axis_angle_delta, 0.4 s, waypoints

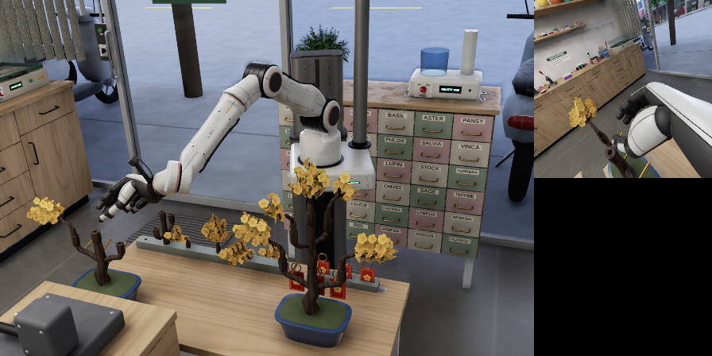R 532 -653 284, 23 -78 -58, -96 -27 -1, 36, tips 21 38 176, 34 95 178, 9 95 178, -14 57 94, -30 55 84. Base. Camera 1921 -73 1033, -90 -6 -43, -4 100 -6

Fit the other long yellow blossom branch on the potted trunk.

position: -3.9 15.3 -4.1; rotation: 0.21 0.92 0.33 2.4; gripper: 3.6; thumb: 0.0 0.0 0.0; index: -0.1 0.0 -0.1; middle: 0.0 0.0 0.0; ring: 0.0 0.0 0.0; little: 0.0 0.0 0.0
base: 0.0 0.0 0.0
